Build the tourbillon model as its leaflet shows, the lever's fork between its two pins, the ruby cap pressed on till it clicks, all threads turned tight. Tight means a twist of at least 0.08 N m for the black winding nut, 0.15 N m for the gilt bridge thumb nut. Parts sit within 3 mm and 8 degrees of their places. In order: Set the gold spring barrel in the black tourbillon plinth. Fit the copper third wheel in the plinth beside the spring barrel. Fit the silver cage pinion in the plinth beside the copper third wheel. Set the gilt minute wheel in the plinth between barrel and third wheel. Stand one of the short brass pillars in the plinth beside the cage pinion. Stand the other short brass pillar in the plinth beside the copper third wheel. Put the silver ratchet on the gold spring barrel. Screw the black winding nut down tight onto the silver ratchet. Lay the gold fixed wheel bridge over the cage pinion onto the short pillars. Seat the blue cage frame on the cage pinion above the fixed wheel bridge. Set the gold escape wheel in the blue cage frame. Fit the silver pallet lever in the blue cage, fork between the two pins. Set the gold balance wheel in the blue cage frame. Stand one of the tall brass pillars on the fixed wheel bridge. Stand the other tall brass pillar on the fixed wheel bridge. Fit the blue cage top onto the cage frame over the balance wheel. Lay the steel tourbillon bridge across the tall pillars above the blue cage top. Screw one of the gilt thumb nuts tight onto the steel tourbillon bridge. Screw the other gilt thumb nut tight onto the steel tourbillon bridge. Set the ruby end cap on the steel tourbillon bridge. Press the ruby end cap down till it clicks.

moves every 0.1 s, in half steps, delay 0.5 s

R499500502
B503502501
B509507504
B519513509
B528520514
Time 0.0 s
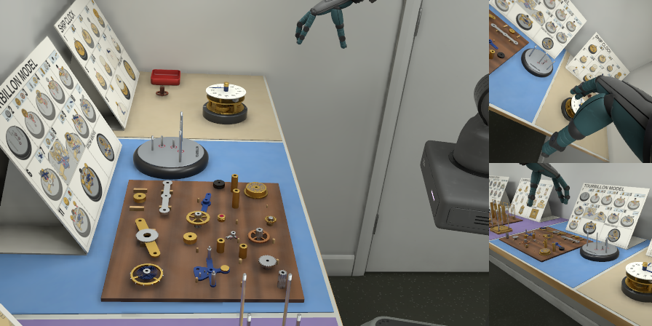C528 R551588561500600500401500516081t513490603i518589604m503590605e651541534

B537526517
B544532520
B550536523
B554539526
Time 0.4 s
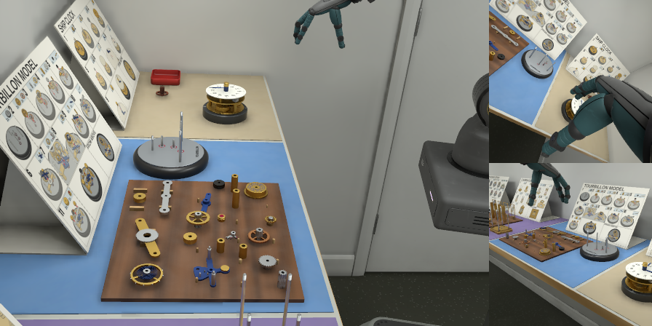C528 R549588559500600500401500515081t513490603i518589604m503590605e650541533

B556541527
B556541527
B555540526
B552538525
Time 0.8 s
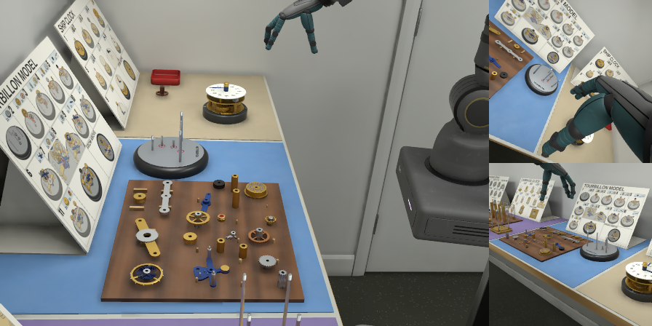C528 R527588541500600500400500509081t513490603i518589604m503590605e628541522

B547535522
B541530519
B534524516
B525517512
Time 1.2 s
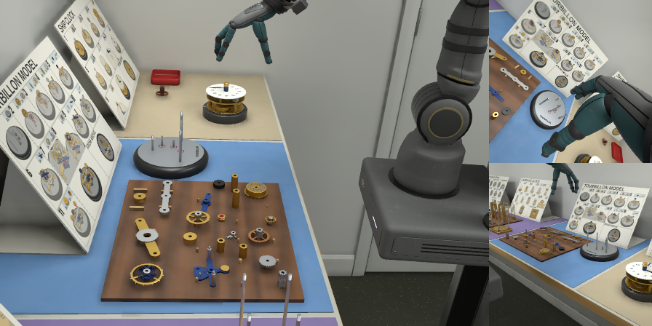C528 R501588517500600500400500501081t513490603i518589604m503590605e604541506

B515510507
hold
hold
hold
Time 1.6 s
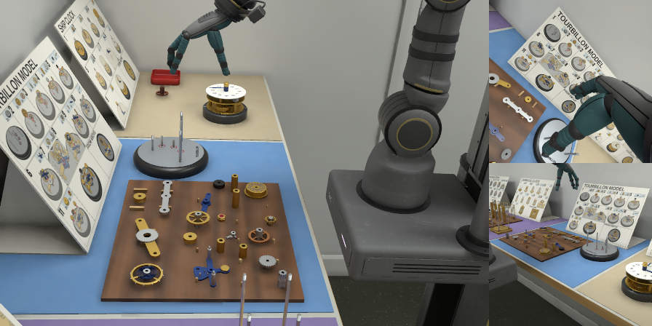C528 R483588498500600500400500496081t513490603i518589604m503590605e587541492

hold
hold
R499502502
R499510502e500510500
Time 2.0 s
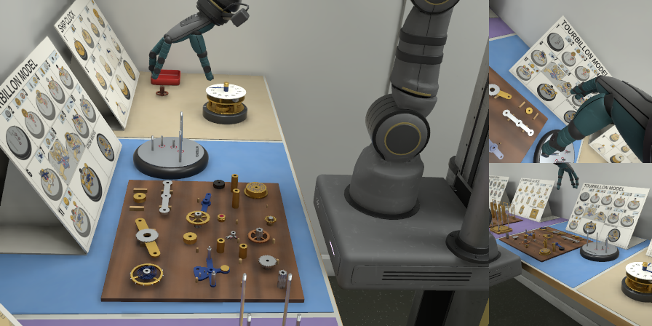C528 R479588494500600500400500494081t513490603i518589604m503590605e583541489

R499526502e500526500
R497546501e500542500
R497562501e500552500
R497566501e500556500
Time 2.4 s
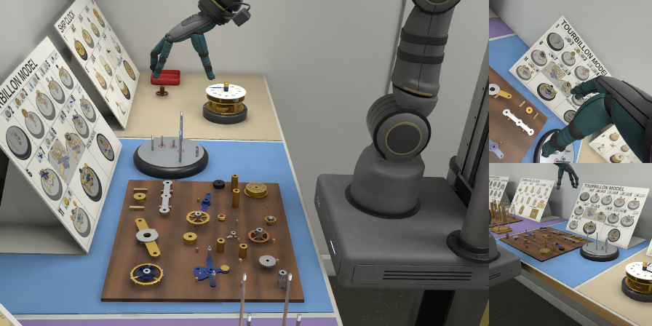C528 R479588494500600500400500494081t513490603i518589604m503590605e583541490

R500562500e500558500
R500560500e500558500
R500558500e500558500
R499556502e500558500
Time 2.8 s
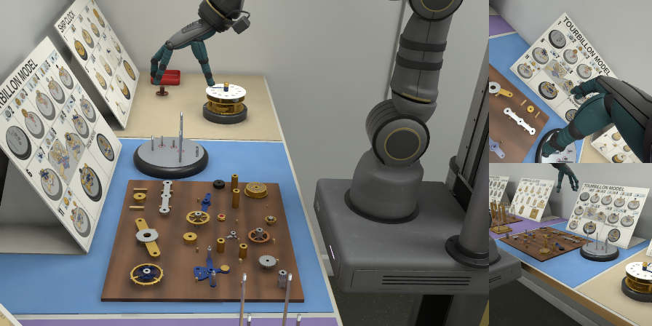C528 R479594494500600500400500494081t513490603i518589604m503590605e583545490

R499558502e500558500
R499552502e500558500
R499542502e500554500
hold
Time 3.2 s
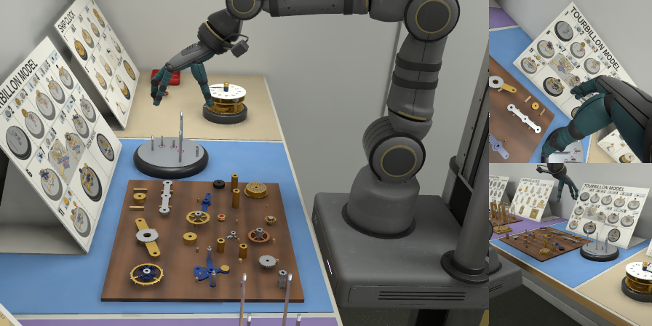C528 R479604494500600500400500494081t513490603i518589604m503590605e583554490

hold
hold
hold
hold
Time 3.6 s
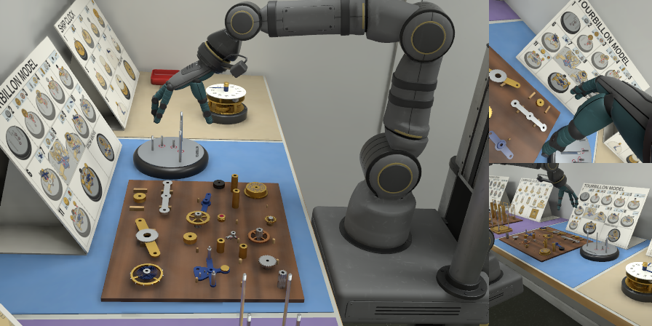C528 R479612494500600500400500494081t513490603i518589604m503590605e583563490

Rm500498500
Ri498500500m500483498
Ri496500500m500460486
Ri496500500m501452466
Ri497500500m502466461
Rm502486471
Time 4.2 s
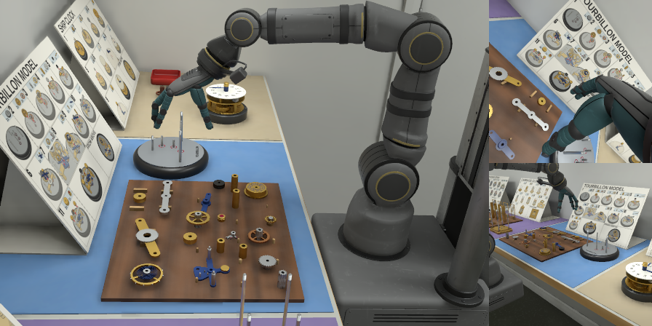C528 R479614494500600500400500494081t513490603i518589604m503589605e583566490

hold
hold
R500486504500492500500t500501500i500499500m500500499
R503476513498482499500t500506501i500494501
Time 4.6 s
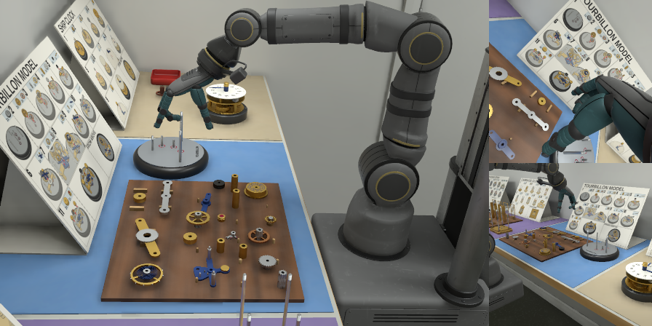C528 R479614494500600500400500494062t513490603i514589604m504539575e583566490

R521478529496464498500t500507501i500493501
R545490543495448497500t500513503i500484502m500500499
R582510551494434499500t500503500i500496500m499500500
R615530548494428499500t500507501i500493501m500500499
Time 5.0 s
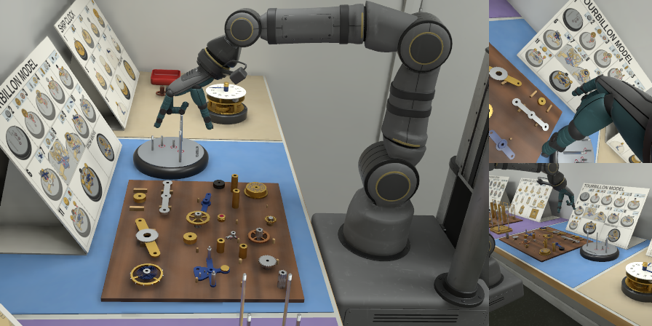C528 R480613494500600500400500494060t513490603i513588604m506537563e583566490

R635552535494426499500t501519500i501483500m500500498
R640572520495428497500t500499500i500502500m500500501
R628598505493428496500t500494499i500508499m500500501
R608616495494428495500i499512499
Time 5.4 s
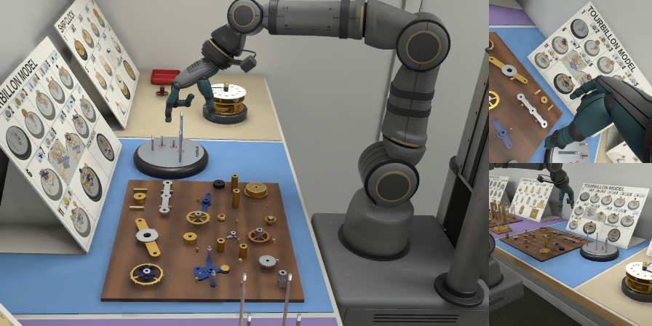C528 R485611500501600498404501471044t513500606i513575606m505537562e584566491

R579620491495432493500
R551614492496440494500
R527590496498454495500
R513568497499468497500
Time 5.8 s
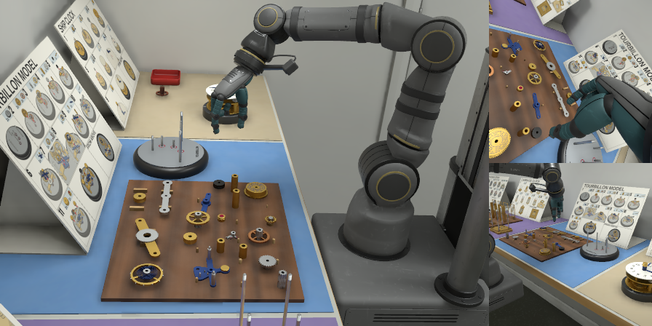C528 R506621504503600497422500437039t513504606i513574606m505537562e594567492

R504540500
hold
R500508500500496500500
hold
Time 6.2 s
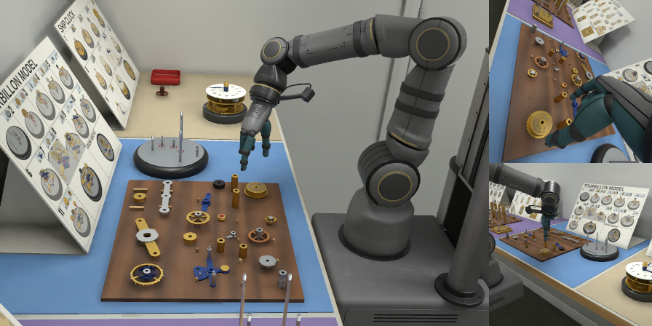C528 R516637503506600495445500416046t513499605i513579606m505537562e592567494

hold
hold
R498510499t500502500i500498500
R499522497501500498500t500504500i500496500
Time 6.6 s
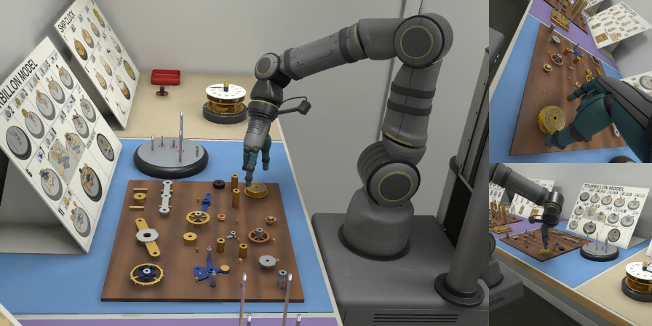C528 R517644503507600496454500411046t513499605i513579606m505537562e585566494

R499536497
R498542499t500504500i500496500
R500536500t500503500i500496500
R499526502t500503500i500496500
R499514502t500503500i500496500
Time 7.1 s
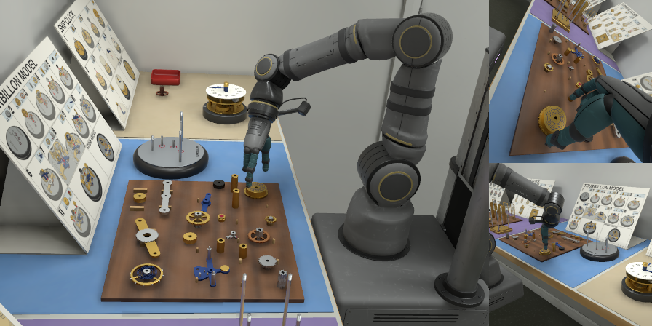C528 R517644503507600496455500411045t513500605i513578606m505537562e585566494

Rt500503500i500496500
Rt500503500i500496500
Rt500503500i500496500
R498500499t500503500i500495500
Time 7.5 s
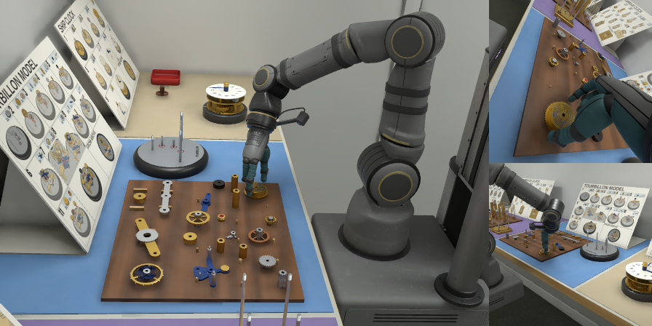C528 R517651502508600496455500411037t513504605i513572606m505537562e581566494

Rt500504500i500495500
Rt500504500i500499500
Rt500504500i500501500
Ri500496499
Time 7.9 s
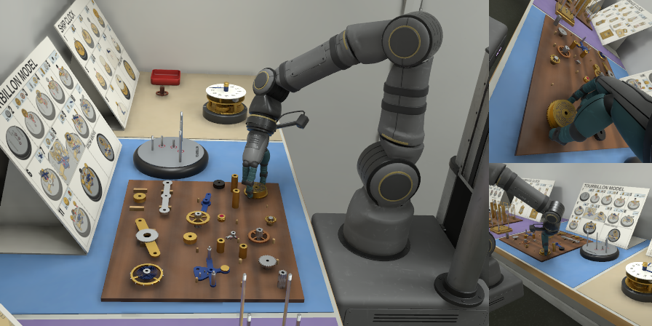C528 R517652503508600496455500411031t513508605i513567606m505537562e580566494

Rt500506499i501490498m500500498
Rt500510499i501486498m500500497
Ri501488498
R499492502t500512498m500500497
R499482502i501489498
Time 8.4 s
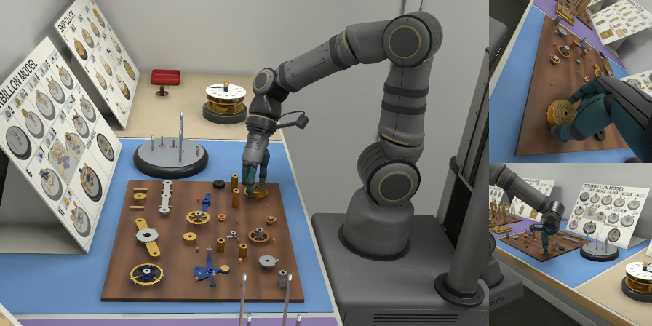C528 R517652502508600496455500411027t513511605i513565605m505537562e580566494

R499460502500502500500m500500497
R497436501500504500500
R484412510500516500500
R462398526500532500500t501511499m500500498
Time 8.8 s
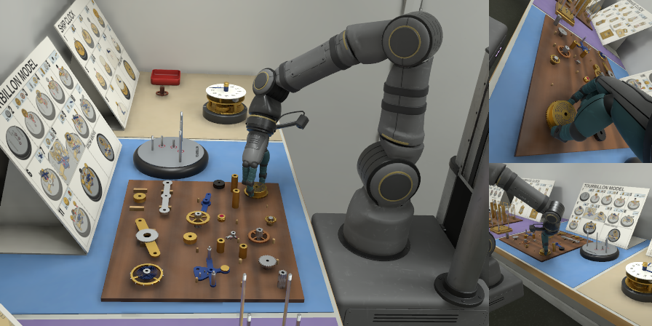C528 R517651502508600496455500411026t513511605i513562605m505537559e580566494

R432400546498546499500
R405416564498552499500
R383438575498552499500m500501498
R370458582500552500500
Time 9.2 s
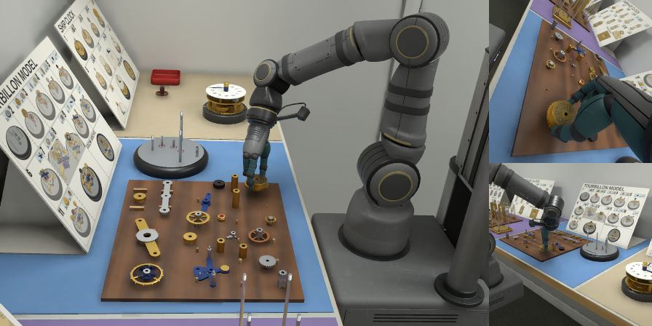C528 R517645503508600496454501411026t512511604i512562605m505537556e583566494

R366474582502554501500
R364486581502560501500
R366494577501570503500
R368500574501578503500
